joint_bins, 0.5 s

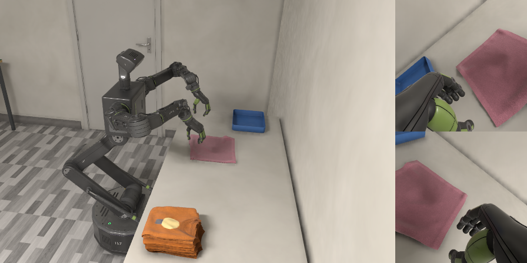R joints 114 50 -102 119 82 -71 68, 449 -146 924, -14 9 -99, 99 10 -13, 40, tips 15 20 125, 21 74 126, 4 74 125, -12 75 122, -28 77 110. L joints 109 55 -93 121 83 -76 64, 438 166 935, -14 -9 -99, -99 11 13, 45, tips 14 -17 124, 21 -77 125, 4 -77 125, -12 -77 122, -28 -79 109. Torso joints 286. Base. Camera 655 -1739 1827, -10 88 -47, 99 14 4

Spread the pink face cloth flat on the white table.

125 123 125 140 109 128 148 115 128 126 128 128 130 128 128 130 128 128 130 128 128 130 128 126 127 126 140 116 128 145 120 129 127 128 128 128 128 128 128 128 128 128 128 128 128 128 128 128 128 128
